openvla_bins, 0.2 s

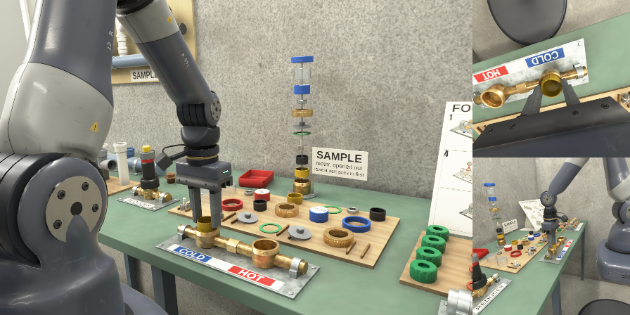R -61 125 696, 4 97 22, -81 -10 58, 40. Base. Camera 340, -4 -97 -23

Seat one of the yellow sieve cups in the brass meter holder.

128 127 128 128 128 128 75 128 128 128
